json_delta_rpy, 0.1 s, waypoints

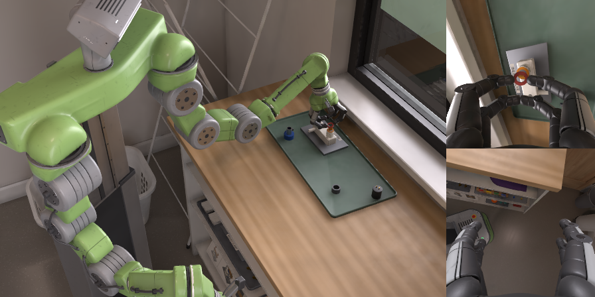R 490 -135 138, 26 34 -90, 93 -34 14, 126, tips 18 -74 147, 18 74 147, -18 74 147, -18 -74 147. L 306 721 90, 18 18 -97, -67 -69 -26, 17, tips 18 16 131, 18 -17 131, -18 -6 130, -18 6 130. Base. Camera 918 -756 1391, -44 60 -67, 83 56 -4

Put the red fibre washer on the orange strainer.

{"right": {"position": {"x": -0.2, "y": -0.4, "z": 0.1}, "rotation": {"roll": 0.0, "pitch": -0.1, "yaw": 0.0}}, "left": {"position": {"x": 0.1, "y": 0.4, "z": -2.2}, "rotation": {"roll": 0.0, "pitch": 0.0, "yaw": 0.1}, "grip": 0.01, "thumb": {"thumb_x": 0.0, "thumb_y": -3.4, "thumb_z": -2.0}, "index": {"index_x": 0.0, "index_y": 6.0, "index_z": -2.4}, "middle": {"middle_x": 0.0, "middle_y": 4.2, "middle_z": -2.3}, "ring": {"ring_x": 0.0, "ring_y": -4.2, "ring_z": -2.3}}, "base": {"forward": 0.2, "left": 0.2, "turn_left": -0.1}}
